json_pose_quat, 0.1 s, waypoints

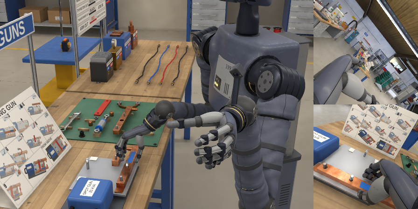R 404 -164 61, 22 24 -95, 88 -47 9, 38, tips 15 21 125, 21 72 126, 4 78 125, -12 75 121, -27 74 109. L 462 488 501, 100 7 4, 8 -99 -11, 96, tips 15 12 123, 21 -106 124, 4 -106 125, -13 -107 122, -28 -104 102. Base. Camera 737 1124 872, -30 -86 -41, -95 33 -1
{"right": {"position": [0.404, -0.164, 0.061], "rotation": [0.043, -0.841, -0.514, -0.160], "gripper": 0.038, "thumb": [0.015, 0.021, 0.125], "index": [0.021, 0.072, 0.126], "middle": [0.004, 0.078, 0.125], "ring": [-0.012, 0.075, 0.121], "little": [-0.027, 0.074, 0.109]}, "left": {"position": [0.462, 0.488, 0.501], "rotation": [0.066, -0.694, 0.012, -0.716], "gripper": 0.096, "thumb": [0.015, 0.012, 0.123], "index": [0.021, -0.106, 0.124], "middle": [0.004, -0.106, 0.125], "ring": [-0.013, -0.107, 0.122], "little": [-0.028, -0.104, 0.102]}, "base": [0.000, 0.000, 0.000]}

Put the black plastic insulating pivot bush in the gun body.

{"right": {"position": [0.401, -0.166, 0.103], "rotation": [0.044, -0.841, -0.515, -0.159], "gripper": 0.036, "index": [0.021, 0.073, 0.126], "middle": [0.004, 0.072, 0.125], "ring": [-0.013, 0.073, 0.122]}, "left": {"position": [0.462, 0.489, 0.501]}, "base": [0.000, 0.000, 0.001]}
